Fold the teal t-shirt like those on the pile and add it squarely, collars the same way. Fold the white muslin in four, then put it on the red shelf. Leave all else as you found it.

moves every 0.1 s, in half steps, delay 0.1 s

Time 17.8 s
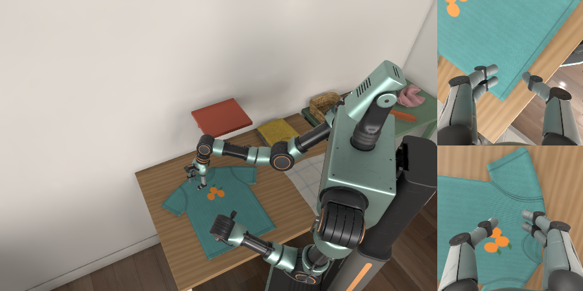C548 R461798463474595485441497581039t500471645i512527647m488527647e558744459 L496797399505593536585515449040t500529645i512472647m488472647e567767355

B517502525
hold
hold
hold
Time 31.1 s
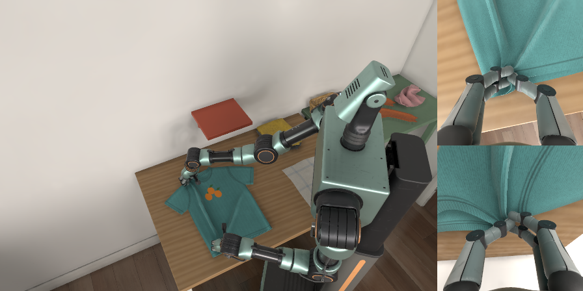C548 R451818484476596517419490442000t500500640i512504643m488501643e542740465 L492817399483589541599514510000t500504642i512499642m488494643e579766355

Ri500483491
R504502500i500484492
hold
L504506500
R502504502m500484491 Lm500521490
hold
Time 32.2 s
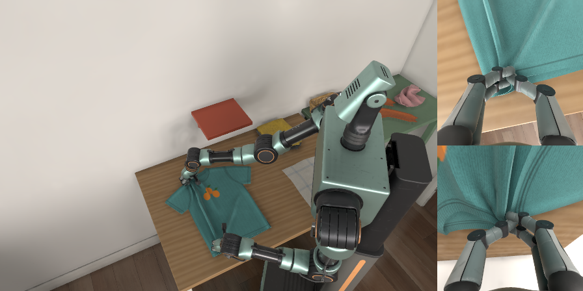C548 R452818484476596517419490442000t500502640i512501642m488498642e541740465 L492817399483589541599514510000t500503641i512500642m488494643e579766355

R502478496 L504482496
R502472494498500504500i500485492 L502472494t500480487i500513493m500519491
R502468492 L502468492t500485491i500509496m500514494
R504470492500500504500m500483491 L502470492t500490495i500504498m500510496
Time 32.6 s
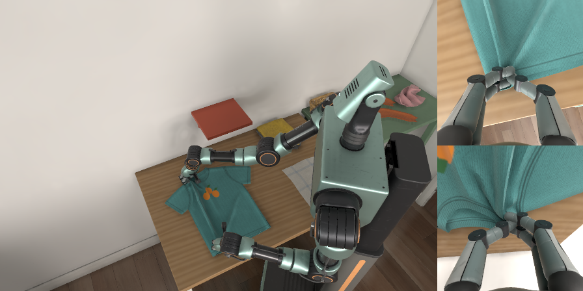C548 R452814483475595516419488443000t500503640i512499642m488499642e544743464 L493813398484590541599513510000t500503642i512500643m488495644e580766355

R502468494500500504500 L500470494t500492497i500503499m500508498
R502472494m500483490 L500472494t500492496m500508497
R500476494498500502500t500520486 L500476494t500491496
R502482496 L500484496i500505498m500509496
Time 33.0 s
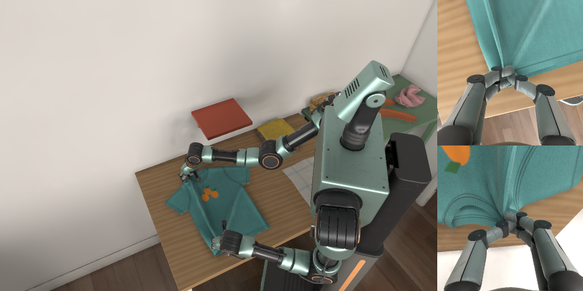C548 R452807482473595516419486443000t500502640i512498642m488498643e546745462 L493807396484590542599513510000t500504643i512498644m488495645e579766354

R502490498i500485491 L502490498
Rm500483490 L502496500t500490495
hold
Li500506497
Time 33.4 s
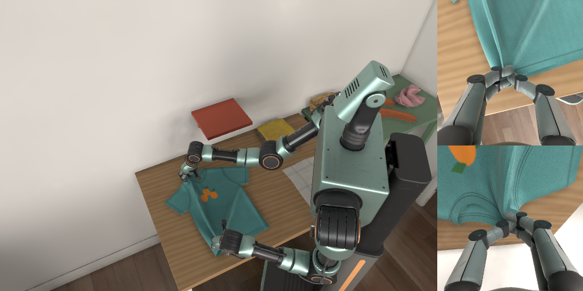C548 R452806482472595515419485443000t500503640i512498642m488498643e547746461 L493806396484590541599513510000t500503643i512498644m488495645e579767354

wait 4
L508508504
L514520508
L516530510
L514534512
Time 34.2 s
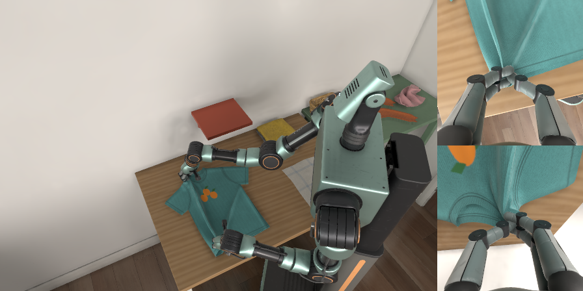C548 R452806481472595515419486443000t500503640i512498642m488498643e547746461 L494808397484590541599513510000t500503643i512498644m488495645e580766355

L508532510
L504530508
L502516504
L502504502
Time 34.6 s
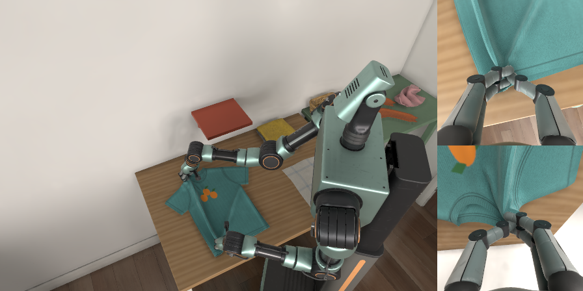C548 R452806482472595515419486443000t500503640i512498642m488498643e547746461 L495815399484590541599513510000t500503643i512498644m488495645e582766357

hold
L502498500
hold
Lt500493496i500504498m500507497
Lt500504500i500493501m500497500
Lt500519502i500480502m500483501
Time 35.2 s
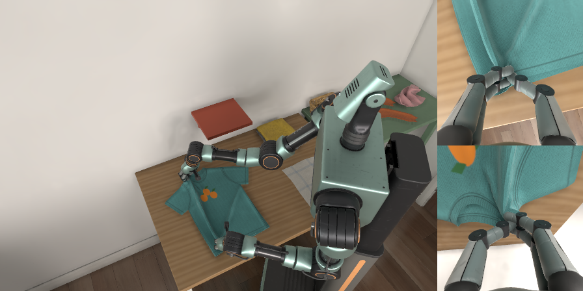C548 R452806482472595515419486443000t500503640i512498642m488498643e547746461 L495816400484590541599513510000t500503643i512498644m488494645e582766357

Lt500525503i500475503m500478502
Lt500524502m500479501
Lt500512501m500489501
hold
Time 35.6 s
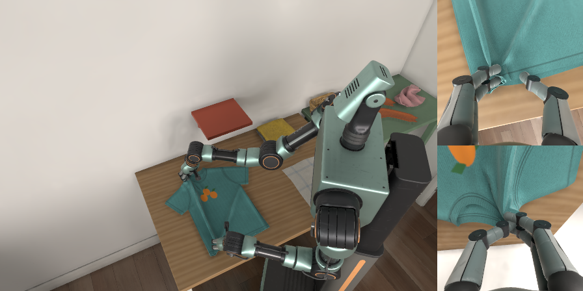C548 R452806482472595515419486443000t500503640i512498642m488498643e547746461 L495816400484590541599513510036t500527645i512475647m488474647e582766357

Li500498500
hold
L500498498
L498496498
L496494498
L494490496
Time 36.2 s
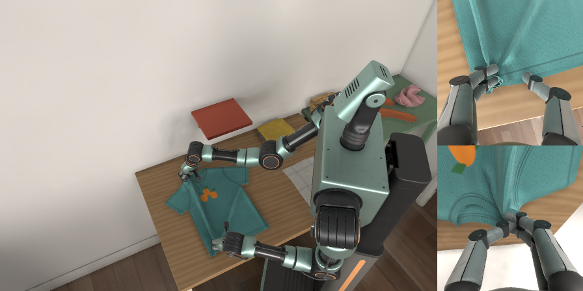C548 R452806482472595515419486443000t500503640i512498642m488498643e547746461 L495816399484590541599513510040t500529646i512472647m488472647e582766357

L492484494
L490480492
L488478490
L486480490
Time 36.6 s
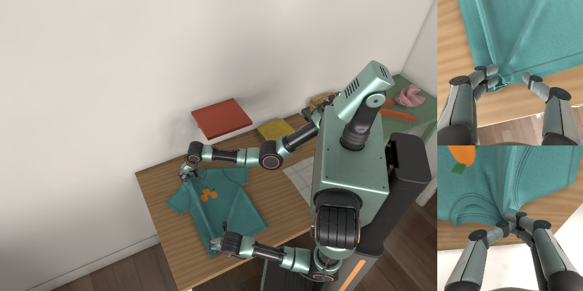C548 R452806482472595515419486443000t500503640i512498642m488498643e547746461 L493813398484590541599513510040t500529646i512472647m488472647e580766355

L488484492
L492488494
L496494498
hold
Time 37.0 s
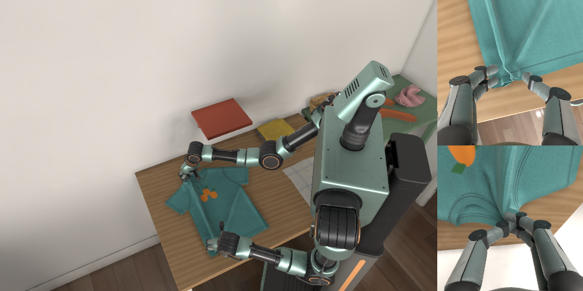C548 R452806482472595515419486443000t500503640i512498642m488498643e547746461 L490810396484590541599513510040t500529646i512472647m488472647e577767353

hold
hold
L500498500498506500500
L496496500496512500500
